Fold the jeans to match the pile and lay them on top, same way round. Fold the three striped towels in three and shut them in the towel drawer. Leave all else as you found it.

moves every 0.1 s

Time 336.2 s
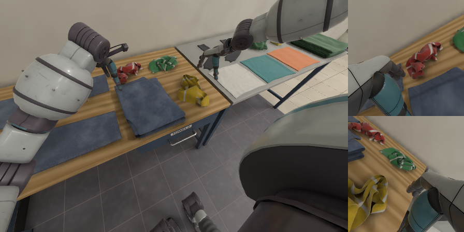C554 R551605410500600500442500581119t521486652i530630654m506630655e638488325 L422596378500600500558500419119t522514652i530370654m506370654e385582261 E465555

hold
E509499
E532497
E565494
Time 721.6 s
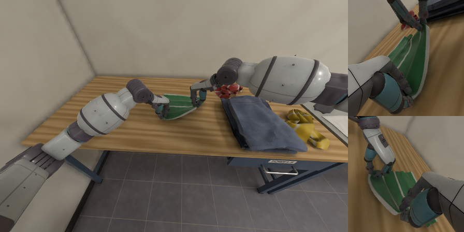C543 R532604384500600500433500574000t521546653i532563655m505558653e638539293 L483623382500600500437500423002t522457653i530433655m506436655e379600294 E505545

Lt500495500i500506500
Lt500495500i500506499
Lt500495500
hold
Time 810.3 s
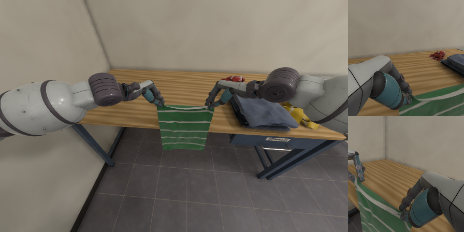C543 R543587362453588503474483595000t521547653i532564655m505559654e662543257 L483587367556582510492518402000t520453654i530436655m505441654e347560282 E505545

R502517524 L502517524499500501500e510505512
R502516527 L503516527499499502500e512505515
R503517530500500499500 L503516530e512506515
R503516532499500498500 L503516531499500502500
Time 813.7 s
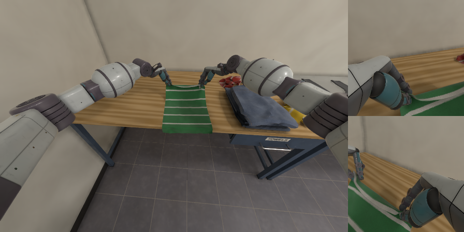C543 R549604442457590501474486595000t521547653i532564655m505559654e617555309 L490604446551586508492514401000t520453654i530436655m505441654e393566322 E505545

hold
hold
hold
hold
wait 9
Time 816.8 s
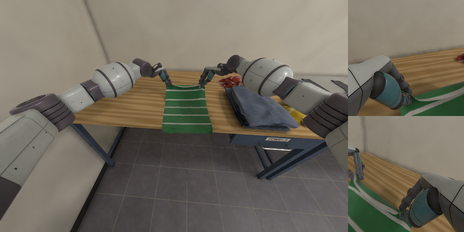C543 R549604442457590501474486595000t521547653i532564655m505559654e617555309 L490604446551586508492514401000t520453654i530436655m505441654e393566322 E505545

hold
hold
hold
hold
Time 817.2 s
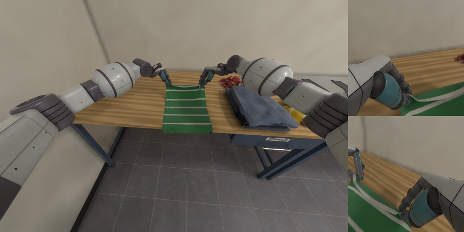C543 R549604442457590501474486595000t521547653i532564655m505559654e617555309 L490604446551586508492514401000t520453654i530436655m505441654e393566322 E505545

hold
hold
hold
R502500501 L501501503
R503500501 L502501506
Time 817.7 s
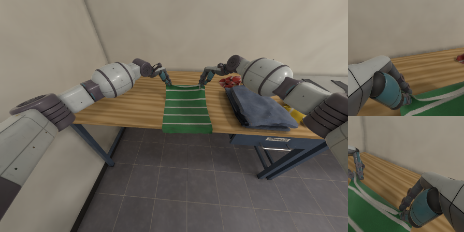C543 R550604442457591501474486595000t521547653i532564655m505559654e617555309 L490604447551586508492514401000t520453654i530436655m505441654e393566322 E505545

R503501501 L503501507
R503501500501500500500 L502501507
R503500500 L502501506
R503500500 L502501506501499501500
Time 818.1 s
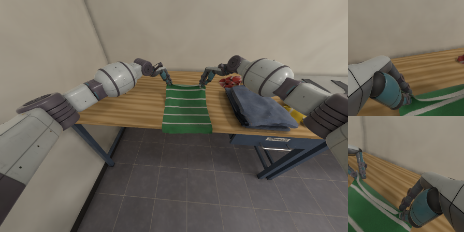C543 R551605442457590502473486595000t521547653i532564655m505559654e617556308 L491605450551586508492514401000t520453654i530436655m505441654e396566324 E505545

hold
R501500500
hold
hold
hold
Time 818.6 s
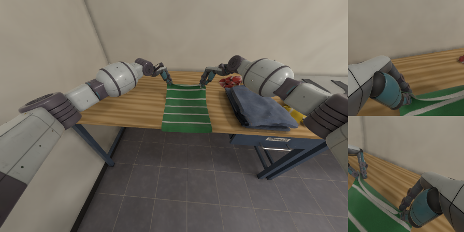C543 R551605442457590502474485595000t521547653i532564655m505559654e617556308 L491605451551586509493515401000t520453654i530436655m505441654e397566324 E505545

hold
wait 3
R500498497 L499496496e495495499
R500496493 L499493491e489494496
R500494489501501499500 L498489485501500500500
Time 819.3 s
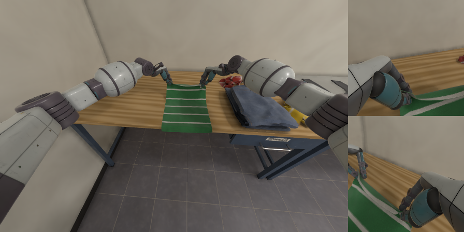C543 R551604441457590502474485595000t521547653i532564655m505559654e619555307 L491604449551586509493515401000t520453654i530436655m505441654e395564323 E505545

R499493486e516492490 L498488480502501501500
R498494485e515492490 L498488479502501501500
R499496485501500500500e514494491 L497491479502500501500
R499498485 L498494480
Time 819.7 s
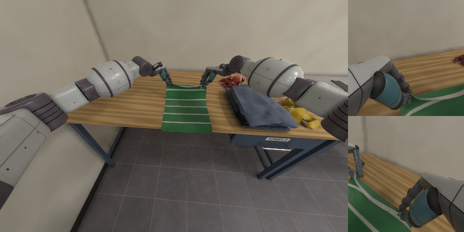C543 R551602436458591504475484595000t521547653i532564655m505559654e625552303 L490599442550586511492517402000t520453654i530436655m505441654e388563320 E505545

R500498485501500499500 L498495480501500501500
R499499485 L499496480501501501500
R499499485 L498497481502501501500
R499500485501500500500 L498498481502500501500
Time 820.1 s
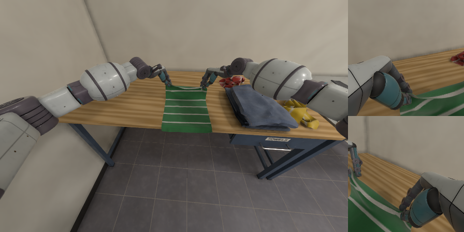C543 R550601429459591505475483595000t521547653i532564655m505559654e630551299 L490598432548586514492520402000t520453654i530436655m505441654e381564316 E505545

R499501485502500499500 L498500481503500501500
R498503485504499499500 L499503482505500501500e487503490
R499505484505499499500 L498508482506499502500
R499510484506500499500 L499511482507499503500
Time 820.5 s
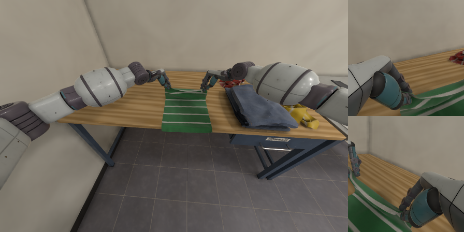C543 R550602423460591509474479594000t521547653i532564655m505559654e636551294 L489598426547586519492525404000t520453654i530436655m505441654e376566311 E505545

R500512485506500498500e512501487 L499514482507499503500
R499515484506499498500e511502488 L500515482507499502500
R499514485506499499500 L499516482507499502500
R499516484505500499500 L499517482507499503500
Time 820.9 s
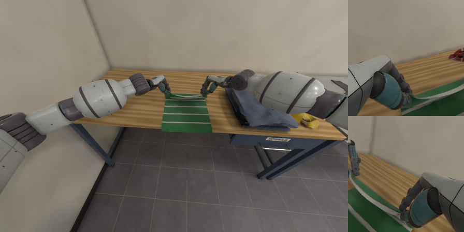C543 R549607416463591519473470592000t521547653i532564655m505559654e641553288 L489605417543585530493536407000t520453654i530436655m505441654e372573305 E505545

R500513485506500499500 L499516483507499503500
R499512485506499499500 L499515483507499502500
R500512485506499499500 L499514482507499501500
R500512486506499499500 L499513482507499502500
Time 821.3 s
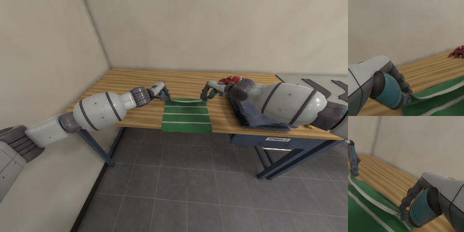C543 R549612410464590526472463588000t521547653i532564655m505559654e645558282 L488611410540583539493545411000t520453654i530436655m505441654e370582299 E505545

R500512486506499499500 L499514483507499502500e496516485
R501513486506499500500 L500514483507498502500e496516485
R501512487506499500500 L500514483507498502500
R500511489504499499500 L499512486506499502500
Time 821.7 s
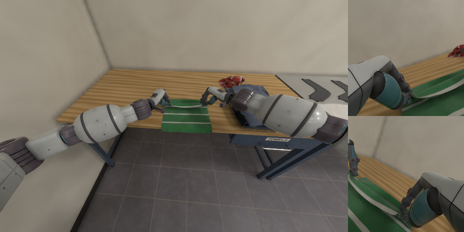C543 R549618404464587534470455584000t521547653i532564655m505559654e647566276 L488617403536580548493554416000t520453654i530436655m505441654e369589293 E505545

R501507493503500499500 L499508491504499501500
R501504497502500500500 L499505496
hold
hold
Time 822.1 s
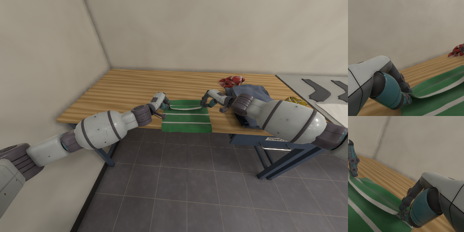C543 R548619403464586536470453583000t521547653i532564655m505559654e648569273 L488619401535578551493557418000t520453654i530436655m505441654e368593290 E505545

hold
hold
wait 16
R501500499t504529488i497481492m502493496 L499500499501500500500t505468487i498522491m502507496
R502500497501500500500t503515494i497494496m501504499 L498500497t504482493i499505498m501496499
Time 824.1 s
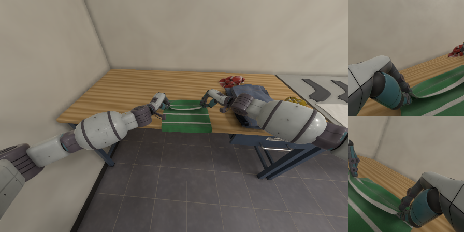C543 R548619402464586536470453583000t521547653i534564655m505559654e648569273 L488619401535578552493557418000t520453654i530436655m505441654e368593290 E505545

R502500494t500491499i497514500m500520501 L497499494501500500500t502507498i500486500m500480501
R502500492502500500500t499476500i496526500m499535503 L497498492501500500500t501522499i499472499m499464503
R502498492502500501500t500471501i498524500m500529501 L497499492501500500500t501529500i499473498m500472501
R501499492502500501500t500481501i499519500m500515499 L498500492502500501500t500521500m500485499
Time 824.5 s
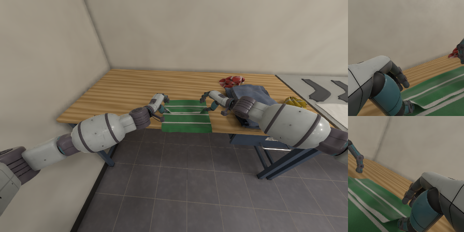C543 R549619399464585539470450581045t521525653i531588655m506592655e649572270 L487618397535577553493559419045t521474653i529410654m506408656e367593287 E505545

R501499493i499508500m500503498 L498500493t500508500i500494500
R501500492502501500500t500499500 L498499493501499501500
R502499491502501501500t500501500 L497499493501499500500
R503500491501501501500 L497500492501499500500
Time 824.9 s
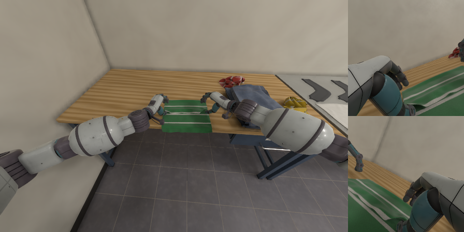C543 R550618396464583541471448580050t521522653i530593655m505593654e650575265 L485618394534576555494560421051t521478653i530407655m505407654e365594285 E505545

R502498492502501501500 L497499493502500501500e495498496
R501499492 L497498494502500501500
R502499492502501500500 L496499494501499501500
R503498492 L497500493501499501500
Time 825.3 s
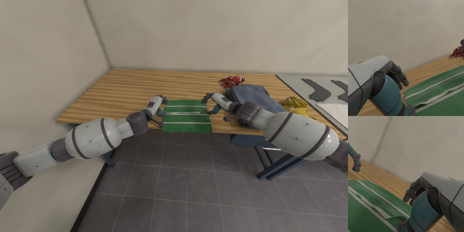C543 R551618392464582544473446580050t521523653i530593655m505593654e652578261 L484618391532575557493562422051t521478653i530407655m505407654e363594283 E505545

R504500492501501501500 L497499493
R504498493502501501500 L497499494501500500500
R503499491502501501500 L497499494502499500500
R503498492 L497499495502499501500
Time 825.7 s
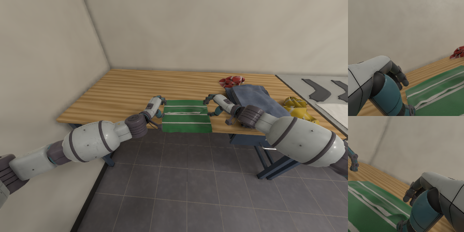C543 R553617389463581546475444579050t521523653i530593655m505593654e653580256 L483617389532574559494564423051t521478653i530407655m505407654e362594281 E505545

R503500494501501500500 L497499496
R502499496 L497500497
hold
hold
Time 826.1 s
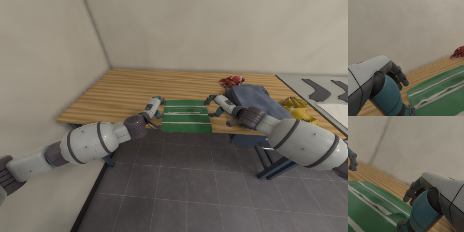C543 R553617387464580547475443578050t521523653i530593655m505593654e653581254 L482617388531574560493564424051t521478653i530407655m505407654e361594279 E505545

hold
R500498493502502500500 L500497495502499501500
R500494485505504500500e501514482 L500493489504498501500
R499492476507505500500e501519474 L500490482506498501500e497504492
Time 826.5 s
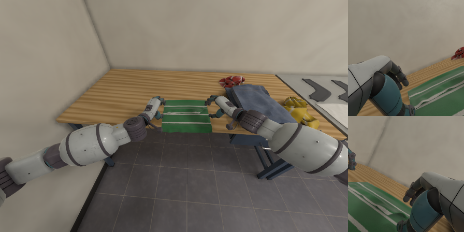C543 R553616384465579550477441577050t521523653i530593655m505593654e654584250 L482616386529573562494566425051t521478653i530407655m505407654e361595278 E505545

R498489471509507500500e498525468 L500488478508498502500e497505490
R497491469510508500500 L501490476509497502500e498508488
R497493469511508500500 L501492477509497502500e500510488
R497495470511508499500 L501495477509497502500e500511488
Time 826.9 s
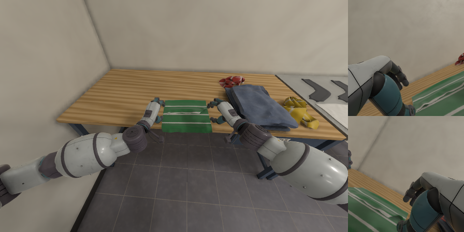C543 R553611371472570566486429569050t521523653i530593655m505593654e652595236 L482610375525564572495576435051t521478653i530407655m505407654e360598274 E505545

R496497471510508499500 L501496477509496502500e501512488
R495499473510508500500 L502499476509496502500e503514488
R496501473511509500500 L502501477509497502500
R495504472512509499500 L503503475510497501500
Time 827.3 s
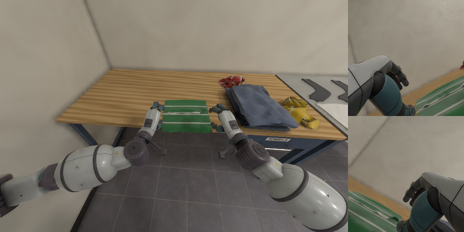C543 R552610361479561577492421561050t521523653i530593655m505593654e645610221 L482609367520556580495582443051t521478653i530407655m505407654e360603268 E505545

R494506471512509499500 L503505473511496501500
R493509471512509499500e453546451 L504508472511496501500e508519484
R493510472513510499500e446544449 L503510472510496501500e508518485
R493512474513510498500e440541449 L503512473510496501500e509518485
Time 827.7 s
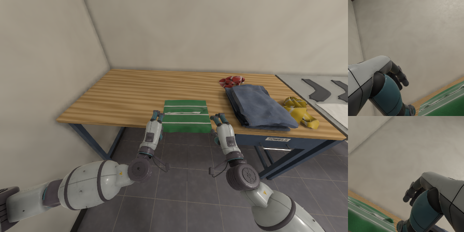C543 R550611350491546588498411546050t521523653i530593655m505593654e627628200 L483611356515544589497590456051t521478653i530407655m505407654e363610261 E505545

R493514477512510498500e437535451 L503514475511496501500e510518485
R493516481512509499500e442527460 L503514480511496501500
R493518486512509499500 L503516485510496501500
R494521492511507499500 L503519491510497500500
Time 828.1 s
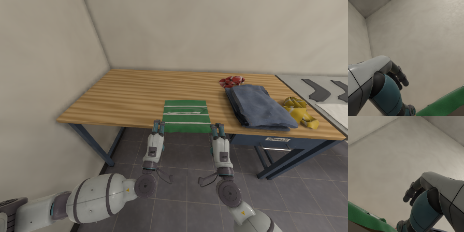C543 R548618341505529596502404528050t521523653i530593655m505593654e605639184 L484617346509528596498596472051t521478653i530407655m505407654e367617256 E505545

R495522497511504499500 L502522496511498500500
R496527500511502499500 L503527499511499499500
R497531501511501499500 L504530500510499499500e515513501
R497529501509500499500 L504528500508500499500
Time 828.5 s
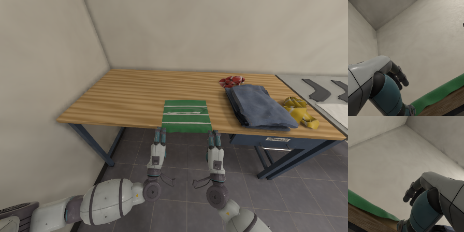C543 R547628340508513599501401513050t521523653i530593655m505593654e606640187 L485628345508513599499599487051t521478653i530407655m505407654e372623254 E505545

R498523501506499500500 L503522500506500500500
R499514501503500500500 L502513500504500500500
R500505501501500500500
hold
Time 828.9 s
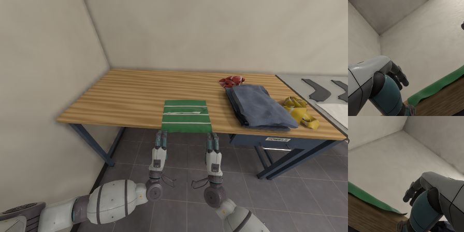C543 R547632341508508599501400508050t521523653i530593655m505593654e607640191 L486632346508508599499600492051t521478653i530407655m505407654e375625254 E505545

hold
R500501504 L500500504499500500500
R501500509 L501500509
R502499514 L502501515
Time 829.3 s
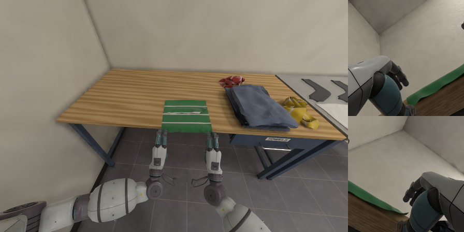C543 R547632343508508599501400508050t521523653i530593655m505593654e607640193 L486632348508509599499600491051t521478653i530407655m505407654e376625255 E505545

R502499518 L502501518
R503498520 L502501519499500500500
R503498519499500500500 L502501519
R502498515e494504509 L502500516
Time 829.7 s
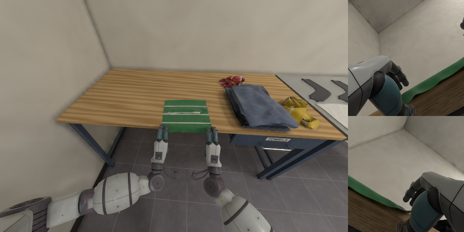C543 R548632350508509599501400509050t521523653i530593655m505593654e606641199 L487633355508509599499600491051t521478653i530407655m505407654e378626258 E505545

R501499511 L501500511
R500499506 L500500505
hold
hold
hold
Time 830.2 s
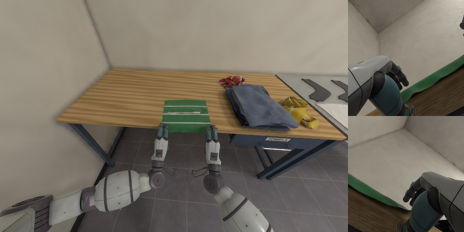C543 R548631353508509599501400509050t521523653i530593655m505593654e604642201 L487633358508509599499600491051t521478653i530407655m505407654e379626259 E505545

Rt500503500i500496500m500497500 L500499500t500496500i500504500m500503500
R500499500t500505500i500494500m500495500 L500498500t500495500i500505500m500505500
R500498500 L500497500t500495500i500505500
R501497500t500504500i500494500m500495500 L501496500t500496500i500505500m500505500e499497503
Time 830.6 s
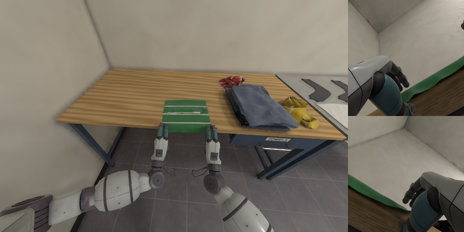C543 R548631353508509599501400509040t522527653i530588655m506588654e604642200 L487632358508509599499600491041t522473653i530412655m506412654e379626259 E505545

R501497500t500504500i500494500m500496500 L501495500t500496500i500505500m500504500e499497504
R500497500i500494500m500496500 L500495500t500496500i500505500m500504500
R499497500t500504500i500494500m500496500 L500496500t500496500i500505500m500504500
R500496500t500504500i500494500m500496500 L500495500t500496500i500505500m500504500
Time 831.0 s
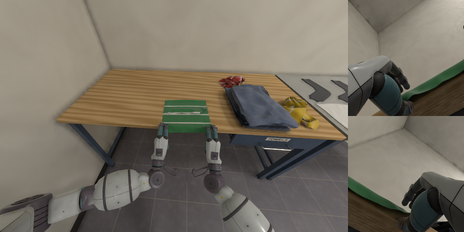C543 R548629353508509599501400509030t522531653i530580655m506583654e604642200 L487630358508509599499600491031t522469653i530418655m506417654e378625260 E505545

R500496500t500504500i500494500m500496500 L500496500t500496500i500505500m500504500
R500496500t500505500i500494500m500496500 L500496500t500496500i500505500m500504500
R500497501t499500500i500494500m500496500 L500496500t500496500i500505500m500504500
R500496501i500494499m500495500 L500495500t500496500i500505500m500505500
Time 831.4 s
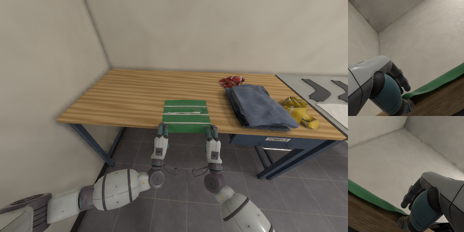C543 R548628353508509599501400509024t521531654i530573655m506578654e604642200 L487628358508510599499600490023t522467654i530424655m506422654e378625260 E505545

R500495501t500501499i500494499m500495500 L500495500t500499500i500506500m500505500
R501495501i500494500m500495500 L500495500i500506500m500505500
R501494501m500495500 L500495500i500506500m500505500
R500494501501501499500i500496500m500495500 L500495500i500506500m500505500
